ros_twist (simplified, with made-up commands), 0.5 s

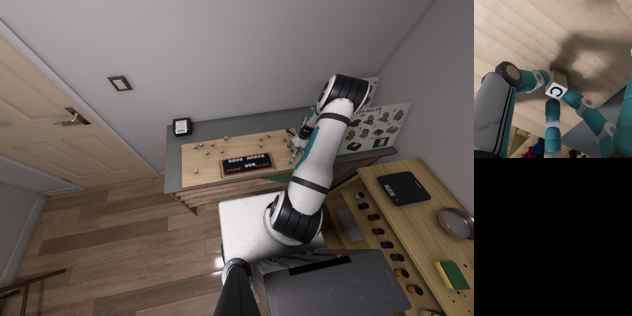R 505 -306 861, 0 0 -100, -31 -95 0, 24, tips 0 -20 146, 111 -36 131, 11 16 146, -12 17 146, -112 -36 130. Base. Head -10 60. Camera 9 173 1748, 49 -9 -87, -17 -98 0

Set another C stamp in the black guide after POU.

twist: {linear: {x: 0.000, y: 0.000, z: -0.004}, angular: {x: 0.00, y: 0.00, z: 0.00}}
gripper: {position: 0.001}
thumb: {thumb_x: 0.000, thumb_y: 0.013, thumb_z: 0.000}
index: {index_x: 0.000, index_y: 0.000, index_z: 0.000}
middle: {middle_x: -0.007, middle_y: -0.008, middle_z: -0.001}
ring: {ring_x: 0.010, ring_y: -0.011, ring_z: 0.000}
little: {little_x: 0.000, little_y: 0.000, little_z: 0.000}
cmd_vel: {linear: {x: 0.000, y: 0.000}, angular: {z: 0.000}}
head: {pan: 0.00, tilt: 0.00}
